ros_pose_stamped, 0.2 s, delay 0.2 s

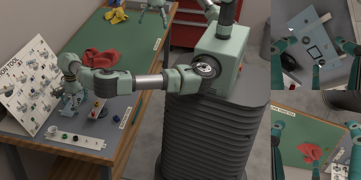R 410 -191 1058, 0 0 -100, 0 100 0, 142, tips 0 -82 147, 71 41 147, -71 41 147. L 584 339 824, 0 0 -100, 98 20 0, 96, tips 0 56 147, 48 -28 147, -49 -28 146. Base. Camera -160 1190 1784, 35 -70 -63, -90 -45 0
right_pose: {position: {x: 0.4098, y: -0.1914, z: 1.0584}, orientation: {x: 0.000, y: -1.000, z: 0.000, w: 0.001}}
right_gripper: {position: 0.1421}
right_thumb: {thumb_x: 0.0000, thumb_y: -0.0818, thumb_z: 0.1467}
right_index: {index_x: 0.0707, index_y: 0.0408, index_z: 0.1467}
right_middle: {middle_x: -0.0707, middle_y: 0.0408, middle_z: 0.1467}
left_pose: {position: {x: 0.5836, y: 0.3388, z: 0.8244}, orientation: {x: 0.633, y: 0.774, z: 0.001, w: 0.000}}
left_gripper: {position: 0.0959}
left_thumb: {thumb_x: 0.0000, thumb_y: 0.0561, thumb_z: 0.1468}
left_index: {index_x: 0.0483, index_y: -0.0276, index_z: 0.1470}
left_middle: {middle_x: -0.0487, middle_y: -0.0280, middle_z: 0.1463}
base: {forward: 0.0000, left: 0.0000, turn_left: 0.000}

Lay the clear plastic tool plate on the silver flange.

right_pose: {position: {x: 0.4098, y: -0.1913, z: 1.0584}, orientation: {x: 0.000, y: -1.000, z: 0.000, w: 0.001}}
left_pose: {position: {x: 0.5835, y: 0.3387, z: 0.8245}, orientation: {x: 0.633, y: 0.774, z: 0.001, w: 0.000}}
left_gripper: {position: 0.0738}
left_thumb: {thumb_x: 0.0000, thumb_y: 0.0475, thumb_z: 0.1464}
left_index: {index_x: 0.0415, index_y: -0.0240, index_z: 0.1470}
left_middle: {middle_x: -0.0409, middle_y: -0.0236, middle_z: 0.1467}
